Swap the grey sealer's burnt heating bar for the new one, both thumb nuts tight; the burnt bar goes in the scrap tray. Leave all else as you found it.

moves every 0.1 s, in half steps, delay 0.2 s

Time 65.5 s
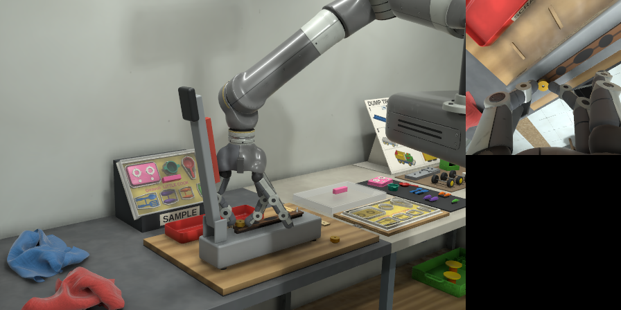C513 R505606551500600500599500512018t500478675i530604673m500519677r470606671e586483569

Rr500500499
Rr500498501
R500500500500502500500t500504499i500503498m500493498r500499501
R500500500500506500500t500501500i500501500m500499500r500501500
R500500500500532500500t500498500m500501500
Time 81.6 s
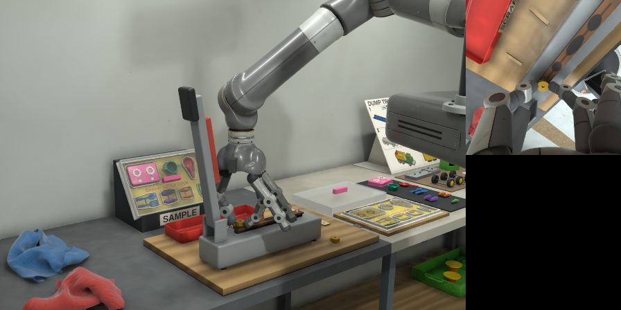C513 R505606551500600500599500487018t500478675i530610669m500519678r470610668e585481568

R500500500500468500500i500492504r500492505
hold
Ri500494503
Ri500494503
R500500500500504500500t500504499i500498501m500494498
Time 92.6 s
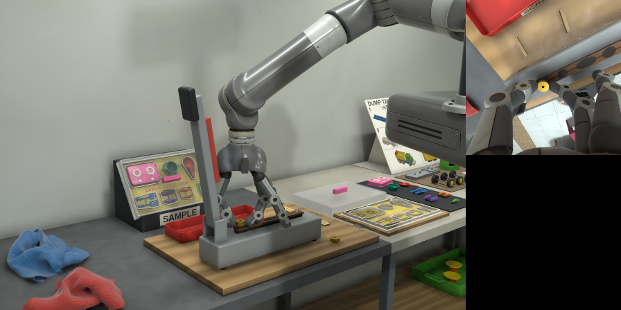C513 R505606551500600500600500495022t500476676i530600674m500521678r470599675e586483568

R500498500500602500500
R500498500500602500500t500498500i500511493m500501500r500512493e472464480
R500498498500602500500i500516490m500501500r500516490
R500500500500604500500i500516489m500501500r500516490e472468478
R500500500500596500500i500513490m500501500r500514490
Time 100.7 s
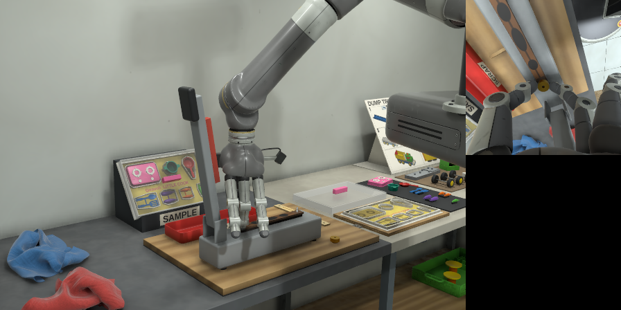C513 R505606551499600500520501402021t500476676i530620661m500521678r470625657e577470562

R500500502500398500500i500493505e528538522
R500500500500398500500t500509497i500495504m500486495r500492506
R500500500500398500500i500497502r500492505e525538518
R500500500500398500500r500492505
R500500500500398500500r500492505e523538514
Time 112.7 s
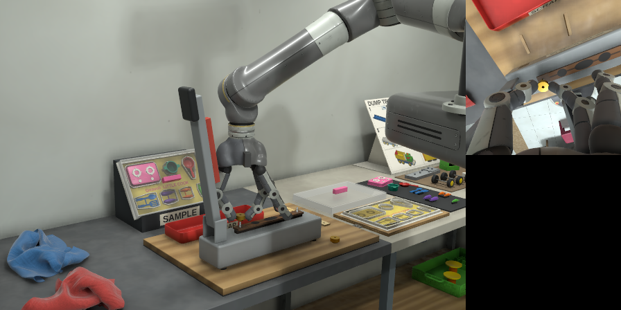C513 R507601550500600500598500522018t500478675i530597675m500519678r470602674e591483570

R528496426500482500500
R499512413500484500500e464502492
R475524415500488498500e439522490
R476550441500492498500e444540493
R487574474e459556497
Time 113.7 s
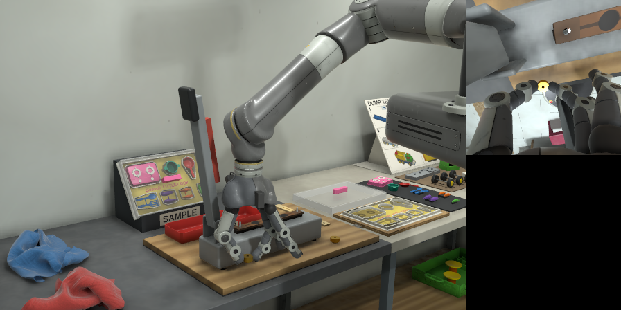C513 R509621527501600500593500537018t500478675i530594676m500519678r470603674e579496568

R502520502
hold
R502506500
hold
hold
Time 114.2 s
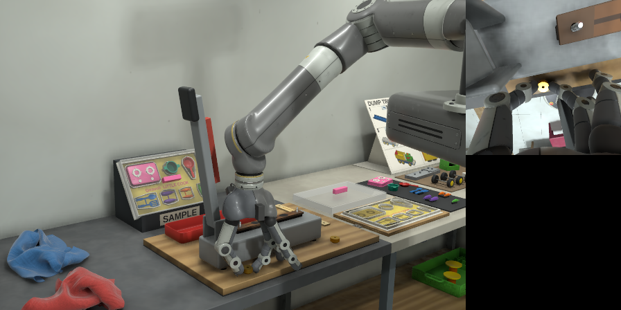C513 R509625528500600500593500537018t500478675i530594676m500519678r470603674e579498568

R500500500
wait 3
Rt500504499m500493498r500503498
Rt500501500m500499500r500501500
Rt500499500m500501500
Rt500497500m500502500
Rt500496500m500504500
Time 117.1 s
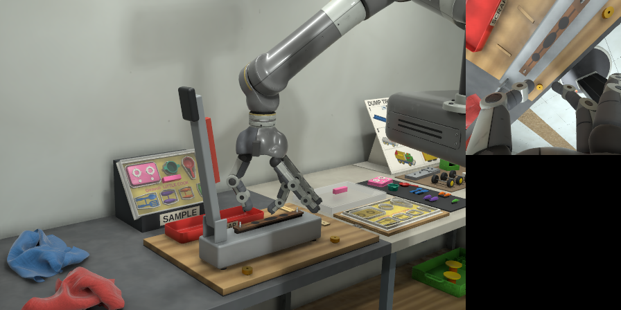C513 R518596550499600500591500459033t500470676i530622660m500527678r470623659e597469567

Ri500501499e504496499
R500500502
hold
hold
Rt500499501i500499501m500502501
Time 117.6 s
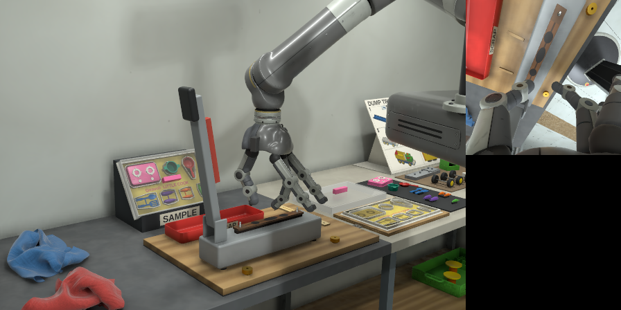C513 R519595553499600500586500449033t500470676i530625657m500527678r470623659e598468567

Rt500487504i500493506m500514503r500497502
Rt500463506i500481514m500532505r500484511
Rt500447501i500479514m500544503r500474516
Rt500450496i500475514m500543499r500480512
Ri500482509m500533495
Ri500488506m500520495r500493502
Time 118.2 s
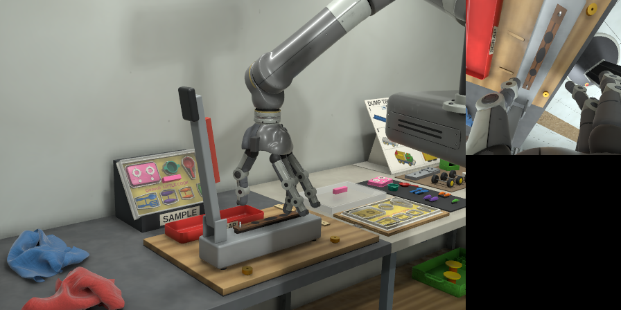C513 R519595553499600500586500450123t500424681i530602672m500570683r470598675e598468567

Rr500494502
Rt500496498
R500500500500502500500t500504499i500492500m500495499r500492500
R500502502t500510499i500488500m500489499r500487500
R503502506500504500500t500511499i500489499m500489499
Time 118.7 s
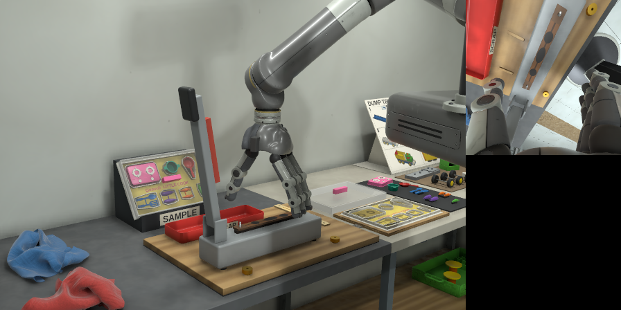C513 R519595553499600500586500449152t500410677i530589679m500588679r470589678e598468567

R503502506500506500500t500509499i500490499m500489499r500489499
R503502508500508500500t500507500i500489500m500488500r500489500
R504502510500510498500t500507500i500488500m500488500r500488500
R504502510502510498500t500507500i500488500m500487500r500488500
R504502511502512500500t500507499i500488500m500488500r500488500
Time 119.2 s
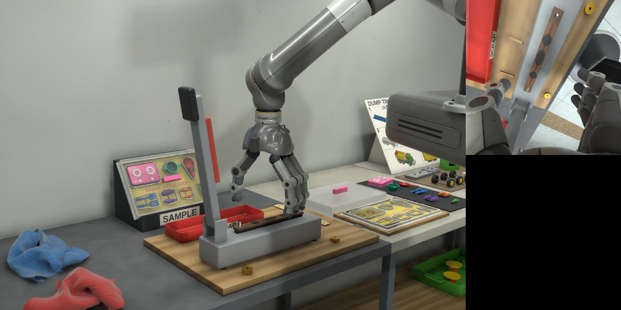C513 R520596555500600500582500443118t500425676i530567678m500567678r470567678e598468567

R506502513500514500500t500507499i500488500m500488500r500488500
R507504515500516500500t500508499i500488500m500488500r500488500
R507504515500516500500t500509500i500488500m500488500r500488500e509504503
R507504515500516500500t500511500i500488500m500488500r500488500
R507504515500516500500t500511500i500488500m500488500r500488500
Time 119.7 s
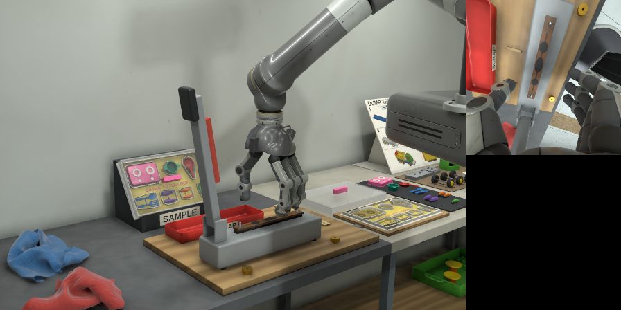C513 R521597558500600500574500433092t500435676i530551678m500550678r470551678e599467567

R506504513500514500500t500512500i500488500m500488500r500488500
R504502511500512500500t500511500i500488500m500488500r500488500
R504502510500510500500t500512500i500488500m500488500r500488500
R504502510500510500500t500512500i500488500m500488500r500488500
R503502508500508500500t500512500i500490500m500495500r500494500
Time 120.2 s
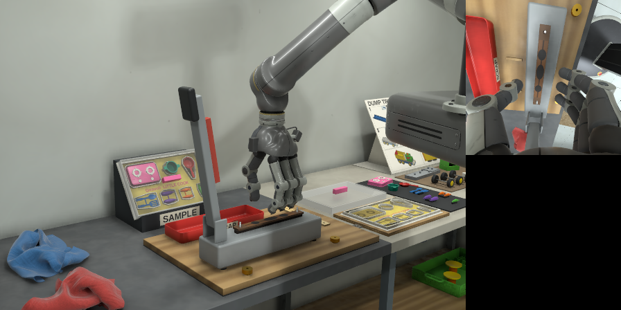C513 R523598562500600500565500424058t500450676i530533678m500532678r470533678e600467567

R503502506500506500500t500512500i500495500m500495500r500495500
R503500504500504500500t500512500i500496500m500497500r500496500
R503500504500502500500t500512500i500498500m500497500
Rt500504500i500499500m500499500r500499500
Rt500502499i500498499m500497499r500497499
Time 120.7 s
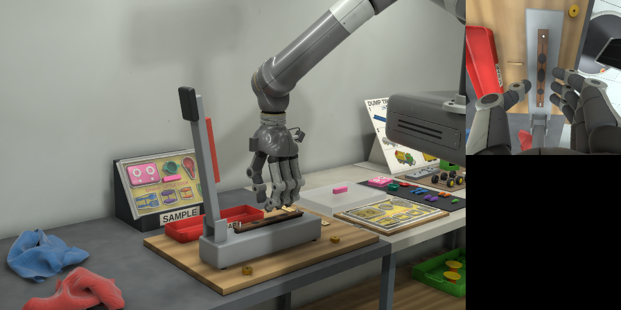C513 R524598564500600500560500420033t500467676i530523678m500524678r470524678e600467567

Rt500505500i500499500m500499500r500499500
Rt500505500i500500501
Ri500501500
Rt500501500i500499500
R500508500t500501500i500500499
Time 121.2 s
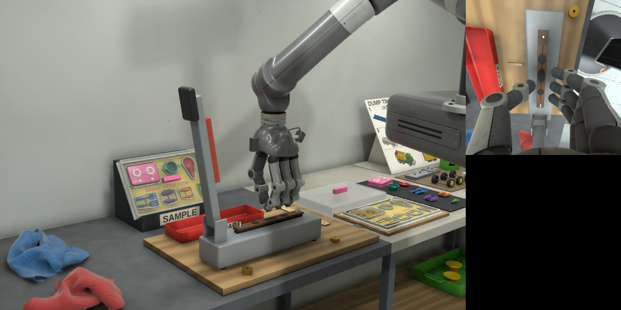C513 R524599564500600500560500420026t500473676i530523678m500523678r470523678e600467567

R500518500t500501500
R498526500i500501500
R498528500
R500526500e495522507
R502524500e497520507
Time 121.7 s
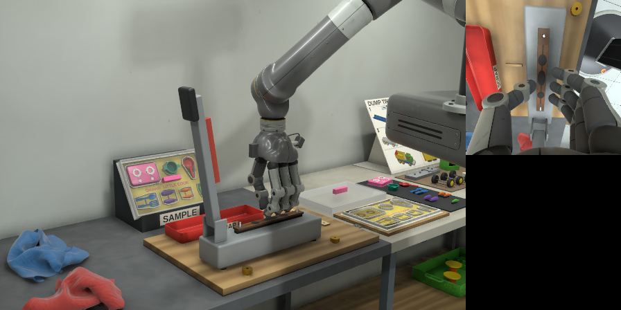C513 R523604563500600500560499420025t500474676i530523678m500523678r470523678e598470568

R502516500e496512503
Re498504500
hold
hold
Rt500501500i500499500m500499500r500498500
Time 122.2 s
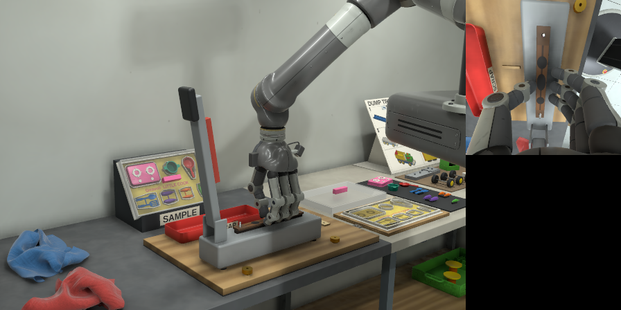C513 R524607564500600500560500420025t500474676i530523678m500523678r470523678e598473569

Rt500504500i500496500m500495500r500495500
Rr500495500
Rt500504500i500496500m500495500r500495500
Rt500504500i500496500m500495500r500495500
Rt500504500i500496500m500495500r500495500
Rt500504500i500496500m500495500r500495500
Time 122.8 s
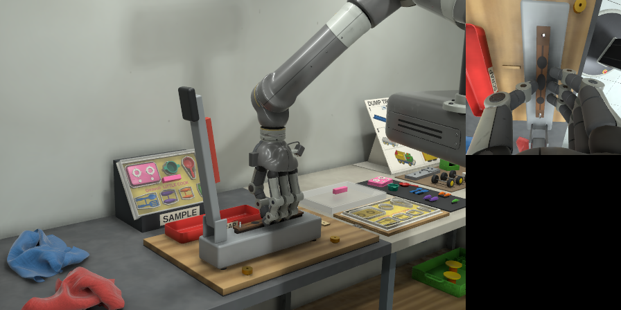C513 R524607564500600500560500420016t500478676i530519678m500518678r470517678e598473569

Rt500504500i500496500m500495500r500495500
Rt500504500i500496500m500495500r500495500
Rt500504500i500496500m500495500r500499500
Rt500504500i500495500m500495500r500501500
R500502500t500504500i500495500
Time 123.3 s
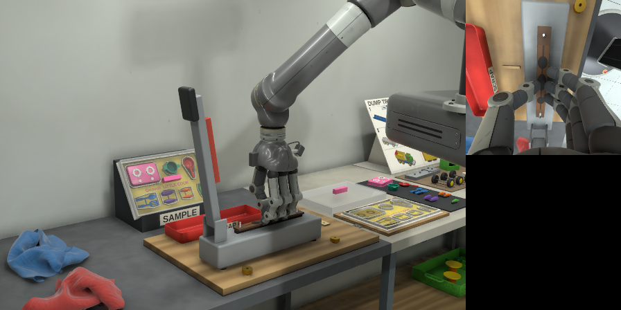C513 R524607563500600500560500420004t500483676i530513678m500511678r470511679e598473569

Rt500504500i500495500
Rt500501499i500500499m500498499r500498499
Rt500508496i500497498m500494497r500494497
Rt500515493i500494497m500491496r500490497
Rt500518491i500492496m500489495r500490496
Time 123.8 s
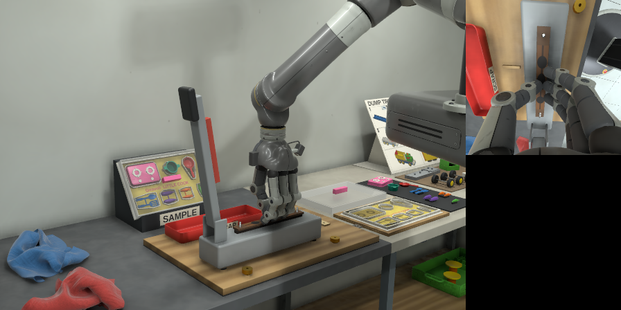C513 R524607563500600500560500420000t500486676i530509677m500509678r470510677e598473569

hold
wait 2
R500490500
R500478500
R500468500
R496466503
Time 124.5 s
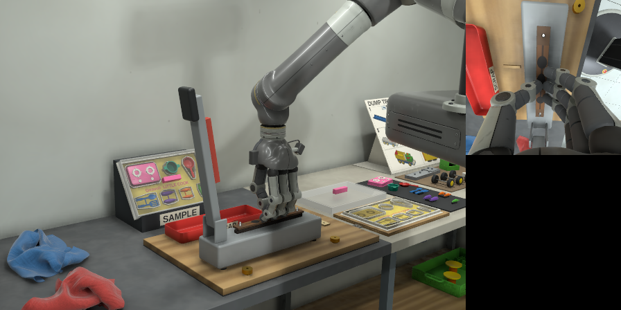C513 R524605564500600500561500420000t500486676i530509677m500509678r470509677e598471568

R481468519e497492496
R462472539e488508500
R441486559e472528505
R427500573e454544506
R420504579e446552503
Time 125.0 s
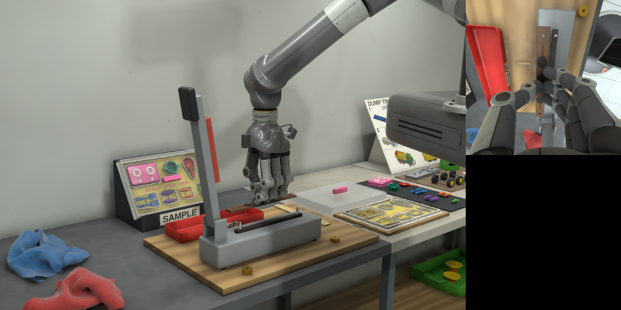C513 R516597572500600500560500420000t500486676i530509677m500509678r470509677e596471568

R420504579e441558500
R422504576e436560495
R425510574
R443530558
R462550539
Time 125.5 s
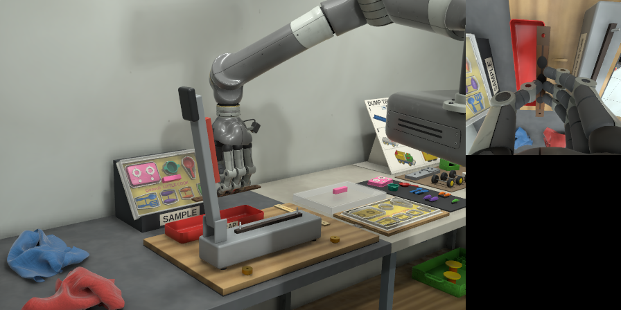C513 R492599595501600499560498420000t500486676i530509677m500509678r470509677e579488567

R481552519
R495542507
R500522500
R502506500
hold
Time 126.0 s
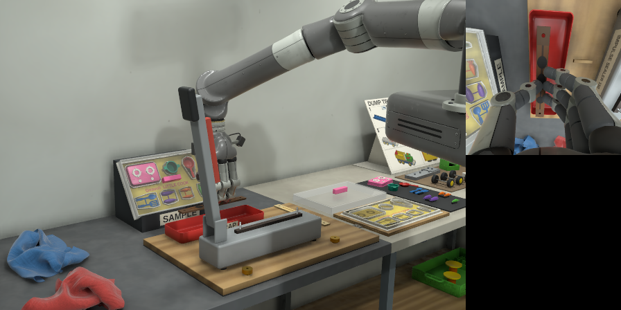C513 R489610598501600499560499420000t500486676i530509677m500509678r470509677e571499565

hold
R503512495
R507526491
R505540491
R502544498
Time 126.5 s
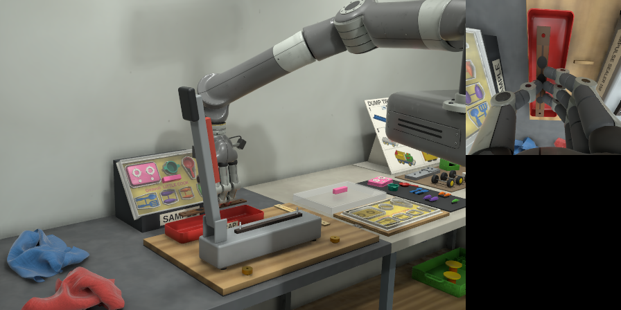C513 R489613597500600500560500420000t500486676i530509677m500509678r470509677e572500565

R500542500
R500534500
R500520500
hold
hold
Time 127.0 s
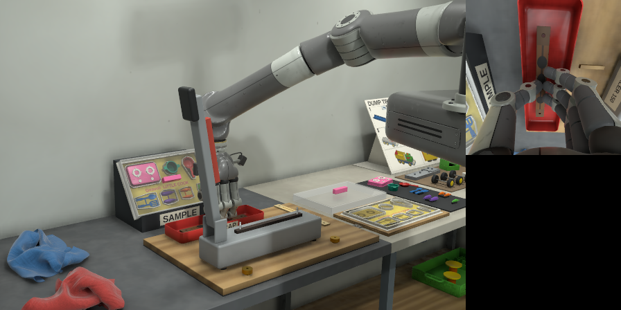C513 R490623597500600500560499420000t500486676i530509677m500509678r470509677e570507564

hold
Rt500516492i500493497m500491496r500493497
Rt500508496i500499499m500498498r500499499
Rt500498499i500505500m500505499r500505500
Rt500495501i500507501m500508500r500507501
Rt500493501i500507501m500508500r500508501
Rt500495501m500505501r500504501
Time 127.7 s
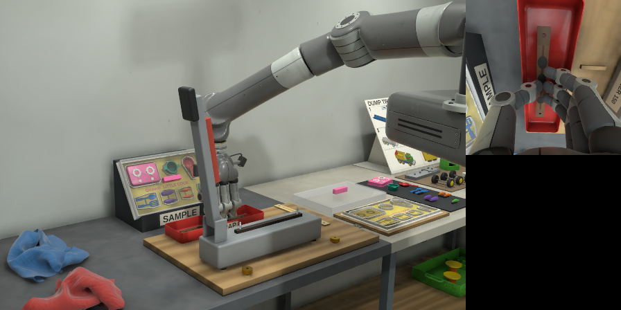C513 R490622597500600500560500420003t500486675i530513677m500512677r470513677e570506564

Ri500502500r500502500
hold
R500490498
R500472498
R507448503502504500500
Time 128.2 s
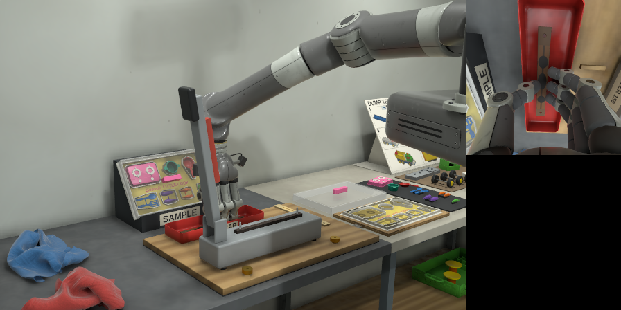C513 R490622597500600500560500420012t500482676i530516678m500517678r470516678e570506564

R518428509500512500500
R542430519500530500500m500499500e548442518
R570452531500554500500
R590478539498568500500
R599492544498576500500
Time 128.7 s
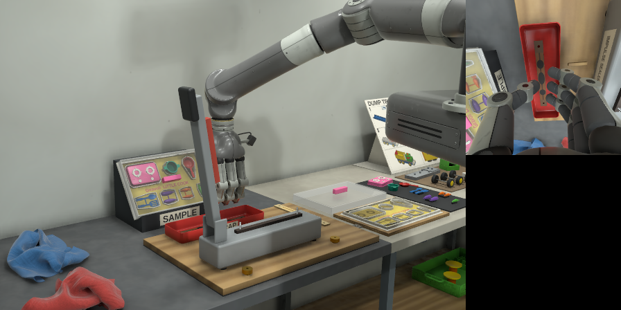C513 R501605602500600501533501406012t500481676i530517678m500516678r470517678e580491568

R603500545498578498500
R603500545498578500500
R601500546500578500500
R601500546500576498500
R594500541498572498500e547482502
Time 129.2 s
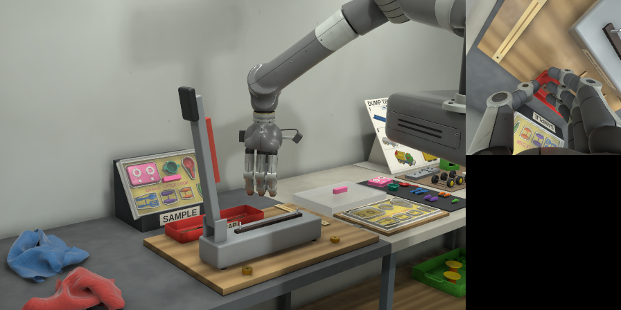C513 R527605613500600501466500406012t500481676i530517678m500516678r470517678e596480570

R586500538500566500500
R568502531500550500500
R544500521500534500500
R524500510500520498500
R511500504
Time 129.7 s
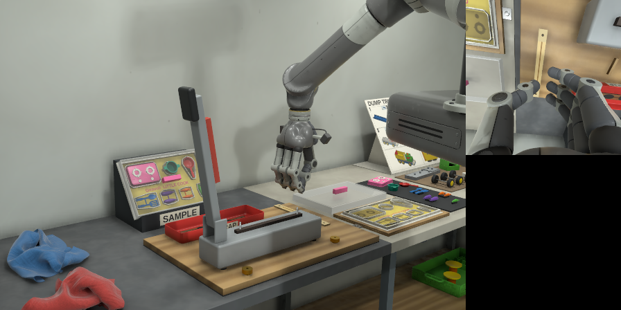C513 R547605623500600500422500437012t500481676i530517678m500516678r470517678e606476571

hold
hold
R500500500500500500500
R500508498t500494500i500506500m500507500r500506500
R500522498
R498540498
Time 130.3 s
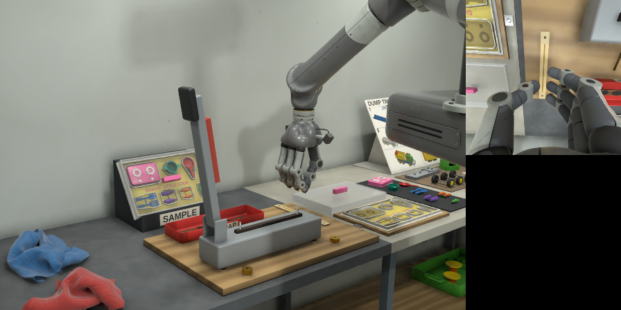C513 R549606623500600500420500440012t500481676i530517678m500516678r470517678e606476571

R498558498500498500500t500497500
R498560498i500501500
R500550498
R500536500
R502528498
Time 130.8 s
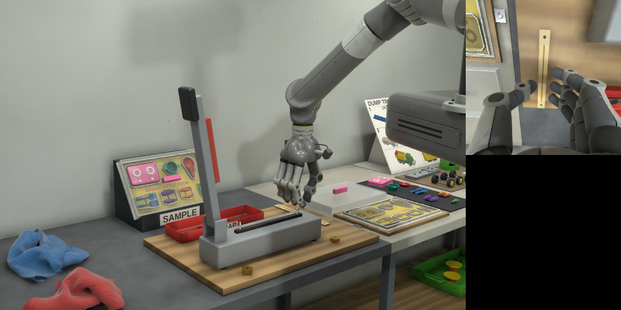C513 R548620623501600499420500440025t500475676i530523678m500523678r470523678e603486572

R500518500
hold
hold
hold
Rt500505500i500495500m500494500r500495500
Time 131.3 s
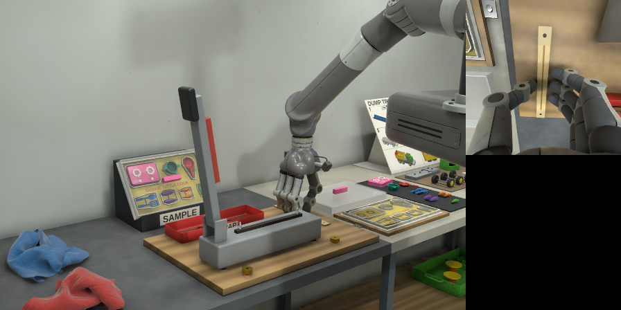C513 R549624623500600500420500440025t500475676i530523678m500523678r470523678e602489573

hold
Ri500495500r500495500
Rt500505500i500495500m500494500r500495500
Rt500505500i500495500m500494500r500495500
Rt500505500i500495500m500494500r500495500
Rt500505500i500495500m500494500r500495500
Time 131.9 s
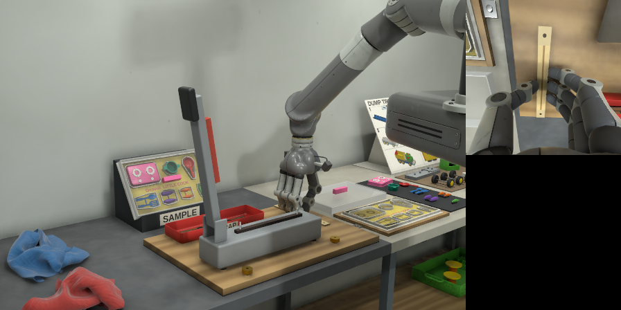C513 R549624623500600500420500440012t500481676i530516678m500516678r470516678e602489573

Rt500505500i500495500m500494500r500495500
Rt500505500i500495500r500495500
Rt500505500i500495500r500495500
Rt500501500i500499500m500497499r500499500
Rt500507497i500497498m500494498r500496498
